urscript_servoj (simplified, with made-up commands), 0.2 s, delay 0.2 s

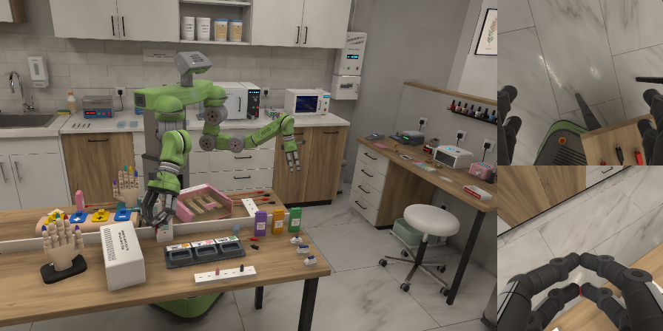R joints 48 45 61 22 18 -113 153, 469 -753 301, 12 -62 -78, -99 -17 -2, 0, tips 19 -7 146, 18 7 146, -18 8 146, -18 -8 146. L joints 12 -12 94 46 124 146 -132, 542 282 141, 27 2 -96, 45 -89 10, 126, tips 18 74 147, 18 -74 147, -18 -74 147, -18 74 147. Torso joints 615. Base. Camera 1074 -1386 836, -40 83 -38, 89 45 5
right: servoj([0.8423, 0.7832, 1.0596, 0.3806, 0.3204, -1.9718, 2.6626])
right: rq_move(255)
right: set_thumb([0.019, -0.007, 0.146])
right: set_index([0.018, 0.007, 0.146])
right: set_middle([-0.018, 0.008, 0.146])
right: set_ring([-0.018, -0.008, 0.146])
left: servoj([0.2022, -0.2154, 1.6380, 0.7987, 2.1573, 2.5451, -2.2972])
left: rq_move(0)
left: set_thumb([0.018, 0.074, 0.147])
left: set_index([0.018, -0.074, 0.147])
left: set_middle([-0.018, -0.074, 0.147])
left: set_ring([-0.018, 0.074, 0.147])
set_torso([0.615])
set_base([0.000, 0.000, 0.0000])

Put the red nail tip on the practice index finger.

right: servoj([0.8337, 0.8744, 0.9932, 0.3314, 0.2491, -1.9799, 2.7635])
right: set_thumb([0.019, -0.004, 0.145])
right: set_index([0.018, 0.003, 0.144])
right: set_middle([-0.018, 0.002, 0.144])
right: set_ring([-0.018, -0.003, 0.144])
